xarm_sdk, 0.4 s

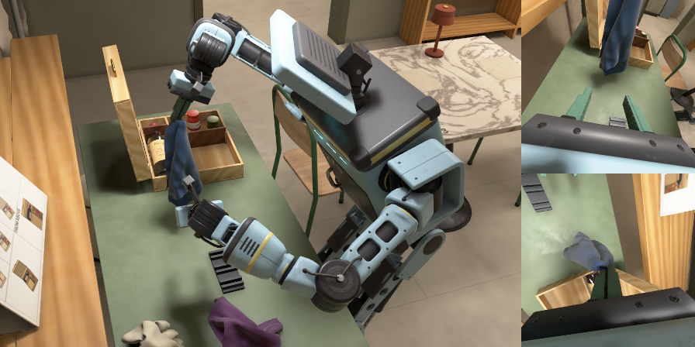R 516 -226 353, 46 -5 -88, 88 -12 47, 2. L 549 -20 207, -11 -82 -57, -99 13 0, 56. Base. Camera 888 1020 1192, -35 -70 -62, -90 43 3
right.set_servo_cartesian([516.1, -225.7, 352.5, 152.2, -0.8, 82.4])
right.set_gripper_position(17)
left.set_servo_cartesian([548.8, -19.6, 207.2, -179.6, -55.4, -98.0])
left.set_gripper_position(435)
base.move(0.0, 0.0, 0.0)

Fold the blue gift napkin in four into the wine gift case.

right.set_gripper_position(37)
left.set_servo_cartesian([548.9, -19.7, 207.5, -179.6, -55.3, -98.0])
base.move(0.1, 0.0, 0.0)
